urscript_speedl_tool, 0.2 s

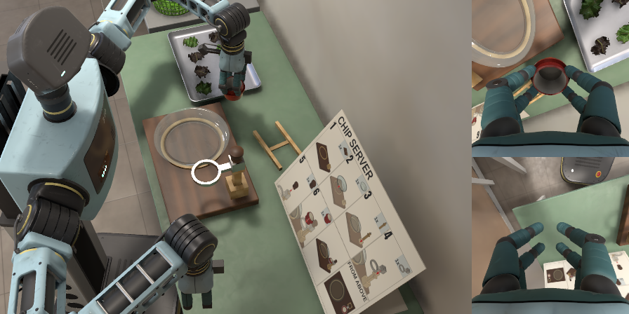R -70 1000 389, 0 100 0, -6 0 100, 18, tips 19 -17 131, 19 17 131, -19 17 131, -19 -17 131. L 0 1043 996, 2 100 1, 22 -2 98, 39, tips 19 27 130, 19 -28 131, -19 -27 131, -19 26 130. Base. Camera 1200, 0 81 58, 100 -1 0

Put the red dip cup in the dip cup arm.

speedl(in_tool([0.000, 0.000, 0.000, 0.00, 0.00, 0.00]), a=5) # right
rq_move(213) # right
set_thumb([0.000, 0.000, 0.000]) # right
set_index([0.000, 0.000, 0.000]) # right
set_middle([0.000, 0.000, 0.000]) # right
set_ring([0.000, 0.000, 0.000]) # right
speedl(in_tool([0.018, -0.254, -0.068, 0.00, 0.00, 0.00]), a=5) # left
rq_move(199) # left
set_thumb([0.000, 0.000, 0.000]) # left
set_index([0.000, 0.000, 0.000]) # left
set_middle([0.000, 0.000, 0.000]) # left
set_ring([0.000, 0.000, 0.000]) # left
set_base([0.000, 0.000, 0.00])
